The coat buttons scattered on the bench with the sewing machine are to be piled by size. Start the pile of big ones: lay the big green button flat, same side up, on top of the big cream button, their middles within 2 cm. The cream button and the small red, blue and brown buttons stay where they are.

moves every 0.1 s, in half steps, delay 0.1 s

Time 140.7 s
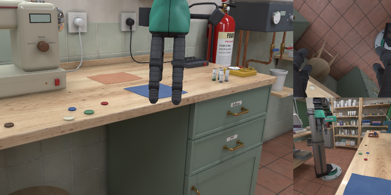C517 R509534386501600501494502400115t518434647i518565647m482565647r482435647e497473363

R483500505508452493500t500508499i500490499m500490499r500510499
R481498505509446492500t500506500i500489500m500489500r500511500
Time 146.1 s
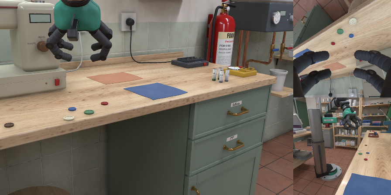C517 R463531428495584554400500491040t518472631i518528631m482528631r482472631e460479371

R502554501e499542507
R500550500e500542503
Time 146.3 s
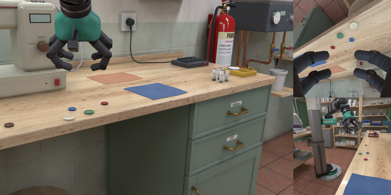C517 R463536428495585553400500491040t518472631i518528631m482528631r482472631e460484371

R500552500e500542503
R500554500e500542503
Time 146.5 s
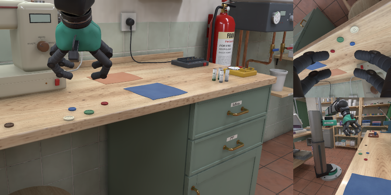C517 R463541428495585553400500491040t518472631i518528631m482528631r482472631e460489372

R500550500e500542500
R500550500e500542500
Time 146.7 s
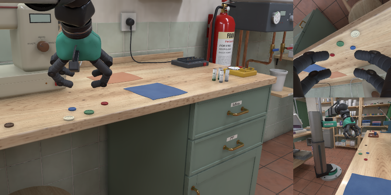C517 R463548428495585553400500491040t518472631i518528631m482528631r482472631e460497372

R500552500e500542503
R500552500e500542503
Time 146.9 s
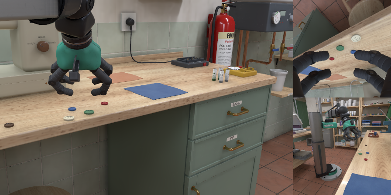C517 R463553428495585553400500491040t518472631i518528631m482528631r482472631e460502372

R500552500e500542500
R500546500e501542498
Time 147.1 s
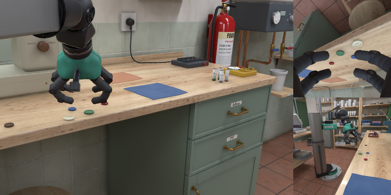C517 R463558428495585553400500491040t518472631i518528631m482528631r482472631e460507372

R500536500e501540493
R500522500e499526494
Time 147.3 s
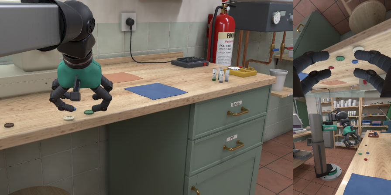C517 R463561428495585553400500491040t518472631i518528631m482528631r482472631e460509371

hold
hold
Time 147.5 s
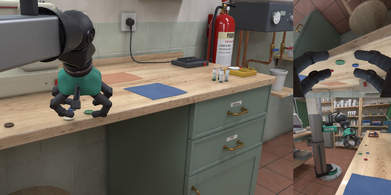C517 R463564429495584554400500491040t518472631i518528631m482528631r482472631e460513371

R499500530500504500500
R500502558497508500500
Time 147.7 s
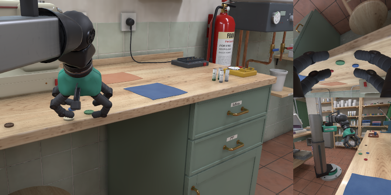C517 R463564429495584554400500491040t518472631i518528631m482528631r482472631e460513371

R501506564496510499500
R502506555493510499500
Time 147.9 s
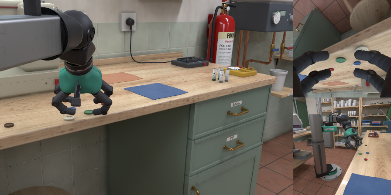C517 R463565437497585553400500495040t518472631i518528631m482528631r482472631e459513381

R500508548492512501500
R500510543490512500500
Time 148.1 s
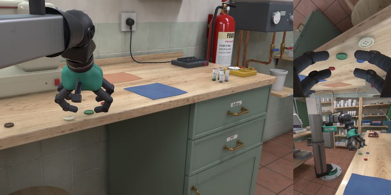C517 R463565443499586551400500499040t518472631i518528631m482528631r482472631e458513388

R500512533487508500500
R500512526487506500500
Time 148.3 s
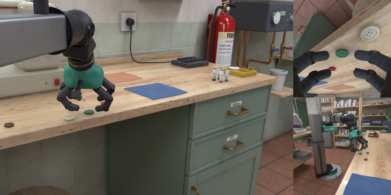C517 R463567447502588547400500503040t518472631i518528631m482528631r482472631e457513395

R501514518484504500500
R500512510484502500500
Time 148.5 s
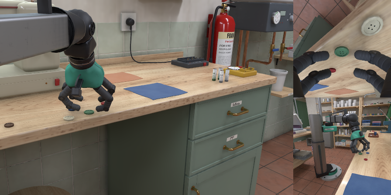C517 R463568449502591542400500505040t518472631i518528631m482528631r482472631e457513400

R501508506492500501500
hold
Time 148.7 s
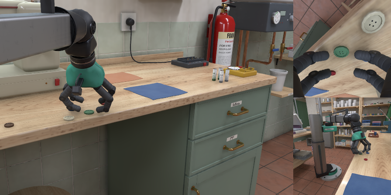C517 R463570450502593538400500506040t518472631i518528631m482528631r482472631e457513403

hold
R500500500500500500500t500506500i500496500m500496500r500504500
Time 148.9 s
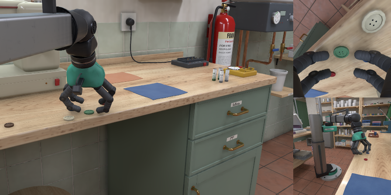C517 R463570450502593537400500505040t518472631i518528631m482528631r482472631e457513403

Rt500514500i500488500m500488500r500512500
Ri500488500m500488500r500512500
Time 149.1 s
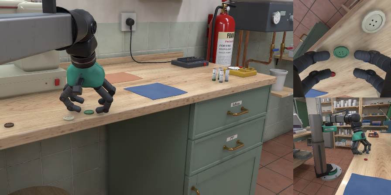C517 R463570450502593537400500505030t518478631i518524631m482524631r482476631e457513403

Ri500490500m500490500r500510500
Rt500493500i500500499
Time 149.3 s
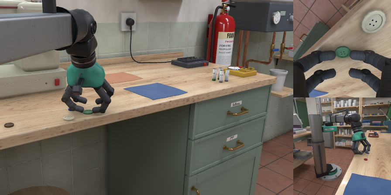C517 R463569450502593537400500505021t518482632i518520631m482517631r482483631e457512403

Rt500495498i500497498m500499499r500501499
Rt500498497i500495497m500497497r500503497
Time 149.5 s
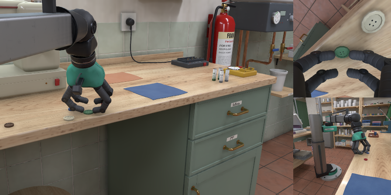C517 R463570450502593537400500505023t518480631i518519631m482515631r482485631e457512403

Rt500505498i500491497m500494497r500506497
Rt500505501i500498501m500499501r500501501
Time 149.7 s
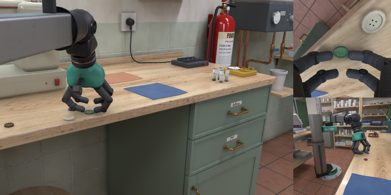C517 R463570450502593537400500505020t518479629i518516629m482513628r482487628e457513403

Rt500502501i500501501m500502502r500498502
Rt500503499i500497499m500500501r500500501
Rt500504497i500493496m500496497r500504497
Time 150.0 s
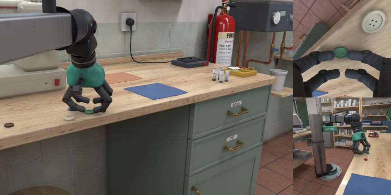C517 R463570450502593537400500505020t518481630i518517630m482513630r482487630e457513403

Rt500503498i500494497m500496498r500504498
R500494500506500499500t500505499i500492497m500496499r500504499
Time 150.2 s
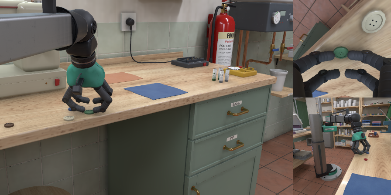C517 R463570450502593537400500505020t518481630i518517630m482510628r482490628e457513403

R501488498513500500500
R501486496518500499500t500506498m500498500r500502500
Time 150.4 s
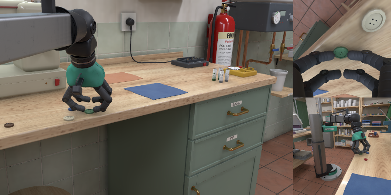C517 R463568450502591541400500505020t518481631i518516630m482508628r482492628e457512400

R500484497520500498500i500493497
R500482497517500498500t500505497i500494497m500501500r500499500
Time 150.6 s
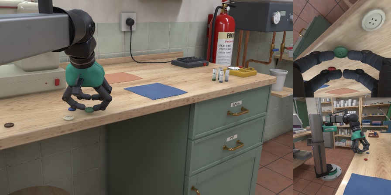C517 R463567450503588548400500505019t518481631i518516631m482508628r482492628e457513396

R500484497513500500500t500504498i500495498m500502501r500498501
R501492498508500499500
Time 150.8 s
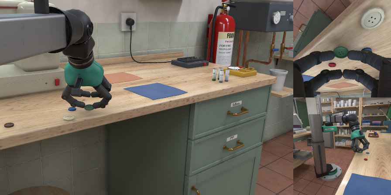C517 R463565450503586552400500505019t518481631i518517631m482508628r482492628e456513394

R500498500m500502501r500498501
Rt500503498i500496498
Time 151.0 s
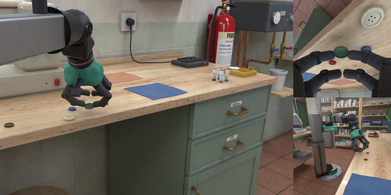C517 R463564450503584554400500505019t518481631i518517631m482509629r482491629e456513392

hold
R498500496500502500500t500504498i500494497
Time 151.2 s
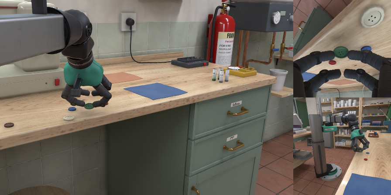C517 R463564450503584554400500505020t518481631i518517631m482510629r482490629e456513392

R486500482500510500500t500506497i500491495m500496498r500504498
R472498468500516500500i500490495
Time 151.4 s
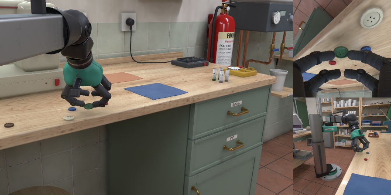C517 R462564448505584554400500509020t518481631i518517631m482510629r482490629e454513390

R465498460500514500500t500507497i500489495m500496498r500504498
R468500463500510500500
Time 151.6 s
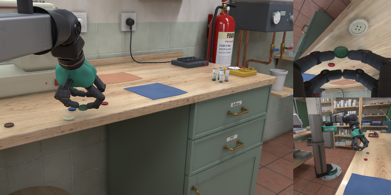C517 R459564445508584554401500513019t518481631i518517631m482507628r482493628e452512388

R480502477t500507496r500502499
hold
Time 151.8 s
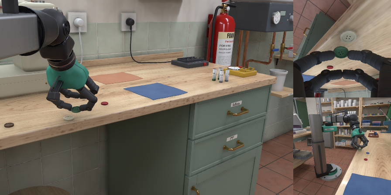C517 R456564441509584553401500517019t518481631i518516631m482507628r482493628e446512383

R500502500
hold
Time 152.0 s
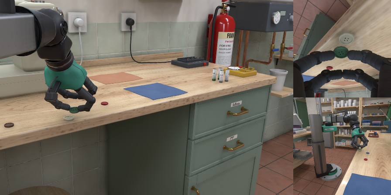C517 R456564441509584553401500517019t518481631i518517631m482507628r482493627e446512383

R498500499
R492502494499500502500
R487504487496500502500
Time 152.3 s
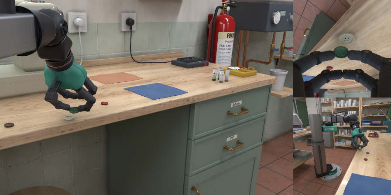C517 R456564441509584553401500516019t518481631i518517631m482507628r482493627e446512383

R487508487493498502500
R489512491489498501500
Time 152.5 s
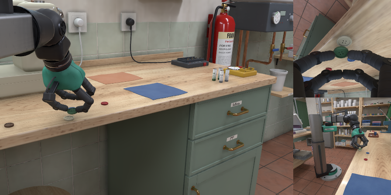C517 R454565439509585552401500517019t518481631i518517631m482507628r482493627e445512382

R494514495486500502500
R497512498486500502500
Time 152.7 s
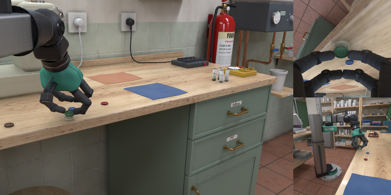C517 R453566438508588547401500516019t518481631i518517631m482507628r482493627e445512384

R500508500
hold
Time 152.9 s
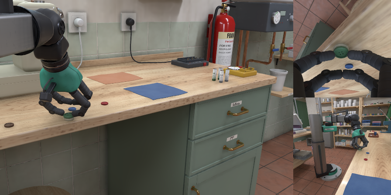C517 R453568438507590543401500516019t518481631i518517631m482507628r482493627e445512386

hold
Rt500505497i500492496
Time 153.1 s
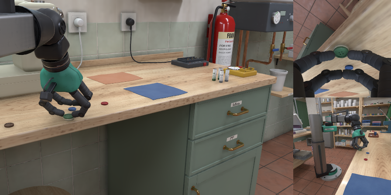C517 R453568437507590543401500516019t518481631i518517631m482507628r482493627e445512386

Rt500502499i500497499m500499500r500501500
Rt500499500i500501500m500501500r500499500
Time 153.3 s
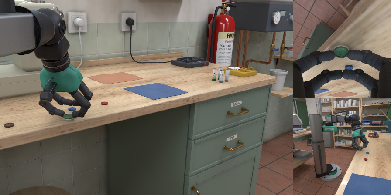C517 R453568438507590543401500516019t518481631i518517631m482507628r482493627e445512386

Rt500498500i500502500m500502500r500498500
Rt500496500i500504500m500504500r500496500
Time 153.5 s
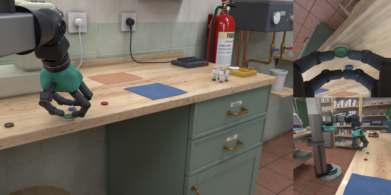C517 R453568438507590543401500516021t518480631i518517631m482508628r482492628e445512386

Rt500495500i500506500m500508501r500492501
Rt500490501i500511500m500517502r500483502
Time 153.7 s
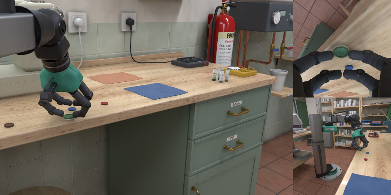C517 R453568438507590543401500516025t518478631i518519631m482510628r482491628e445512386

Rt500494500i500508499m500515502r500484502
Rt500497500m500511501
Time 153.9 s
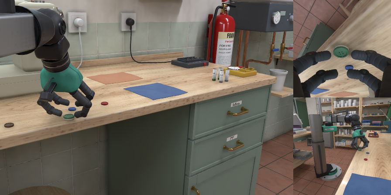C517 R453568438507590543401500516039t518471632i518526631m482522630r482478629e445512386

Ri500501500m500505501r500495501
Rt500501500r500498501
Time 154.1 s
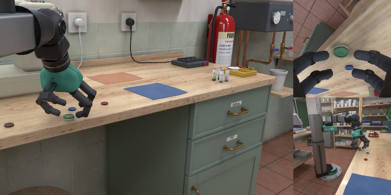C517 R453568438507590543401500516040t518471631i518528630m482525630r482474630e445512386

Rt500501499
Rm500501500r500499500
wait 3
R498496499
